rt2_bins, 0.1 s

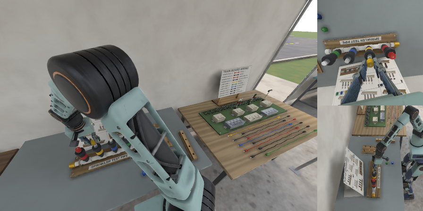R 458 347 217, 21 4 -98, -16 99 1, 24. Base. Camera 1 106 754, 74 -27 -62, -34 -94 0

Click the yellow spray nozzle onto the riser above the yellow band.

0 128 128 126 128 128 128 228 128 128 128
